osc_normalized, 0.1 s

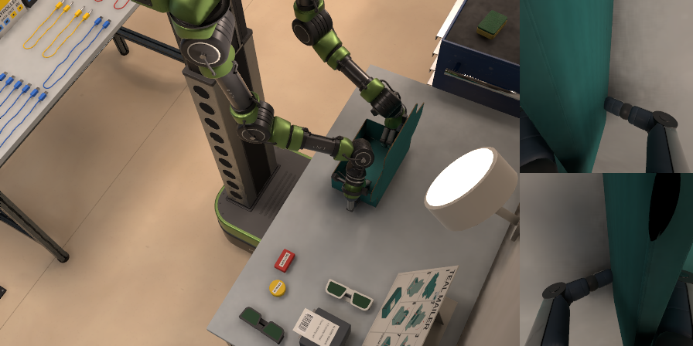R 451 -119 2, 9 11 -99, 2 99 11, 4, tips 0 1 127, 12 22 129, -12 22 129. L 457 146 9, 15 -22 -96, 6 97 -21, 16, tips 0 4 126, 12 -30 130, -12 -29 129. Base. Camera 821 -954 1832, -34 37 -86, 85 51 -12

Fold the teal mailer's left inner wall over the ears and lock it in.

[0.001, 0.002, 0.000, 0.000, 0.000, 0.000, 1.00, 0.000, 0.000, 0.000, 0.000, 0.000, 0.000, 0.000, 0.000, 0.000, 0.000, 0.000, 0.000, 0.000, 0.000, 0.000, 1.00, 0.000, 0.000, 0.000, 0.000, 0.000, 0.000, 0.000, 0.000, 0.000, 0.000, 0.000, 0.000]
